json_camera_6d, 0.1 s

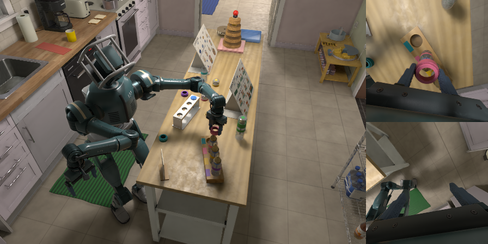R -445 279 1246, 0 74 67, -57 55 -61, 110. L 184 47 1578, 0 74 67, 71 47 -52, 55. Base. Camera 1297, 0 -74 -67
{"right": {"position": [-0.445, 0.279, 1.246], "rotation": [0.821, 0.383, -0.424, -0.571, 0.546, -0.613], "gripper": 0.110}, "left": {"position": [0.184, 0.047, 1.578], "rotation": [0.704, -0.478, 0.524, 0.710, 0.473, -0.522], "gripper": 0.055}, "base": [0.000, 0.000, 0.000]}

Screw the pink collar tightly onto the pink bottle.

{"right": {"position": [-0.445, 0.279, 1.246], "rotation": [0.821, 0.383, -0.424, -0.571, 0.546, -0.613], "gripper": 0.110}, "left": {"position": [0.179, 0.058, 1.582], "rotation": [0.704, -0.479, 0.524, 0.710, 0.473, -0.522], "gripper": 0.044}, "base": [0.000, 0.000, 0.000]}
